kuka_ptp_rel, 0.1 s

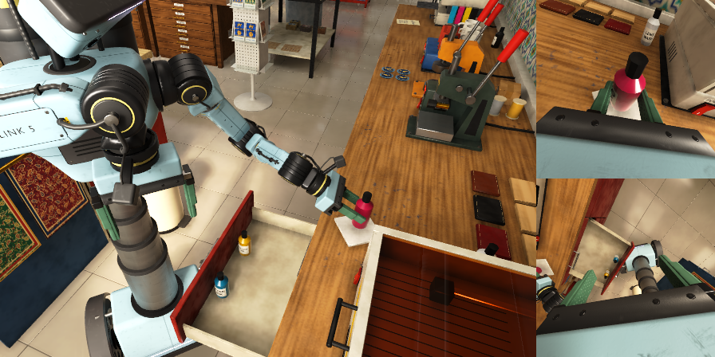R joints 112 -2 -88 73 111 -97 76, 414 81 1176, 0 0 -100, 0 -100 0, 110. L joints -21 30 24 124 -8 -67 50, 353 574 929, 57 67 -48, 76 -65 0, 43. Torso joints 315. Camera 826 94 1585, -69 31 -65, 40 91 1

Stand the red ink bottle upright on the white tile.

L: GRIP(33.6)
